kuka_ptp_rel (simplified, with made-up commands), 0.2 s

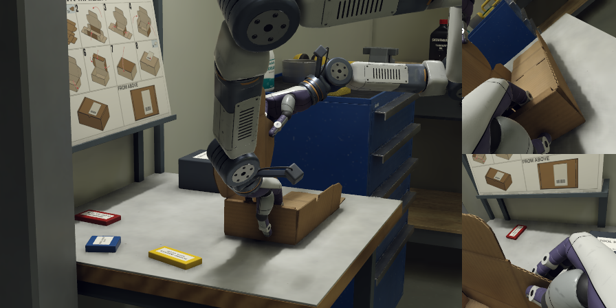R joints 19 46 -35 106 68 -35 36, 525 -118 167, -4 75 -66, 99 10 5, 0, tips 16 39 124, 22 53 126, 4 53 125, -12 51 122, -27 49 110. L joints 82 41 -138 94 12 22 45, 427 127 31, 1 -24 -97, -2 97 -24, 12, tips 16 -38 121, 21 -64 125, 4 -65 125, -12 -68 121, -27 -67 109. Torso joints 801. Base. Camera -64 1410 477, 40 -89 -22, -91 -41 1

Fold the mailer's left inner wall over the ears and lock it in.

L: PTP_REL {A1 -4.66, A2 2.74, A3 5.33, A4 -2.13, A5 -2.54, A6 4.10, A7 0.02}
L: GRIP(0.0)
L: SET_thumb({thumb_x 0.3, thumb_y -1.1, thumb_z 0.2})
L: SET_ring({ring_x 0.0, ring_y 1.8, ring_z 0.7})
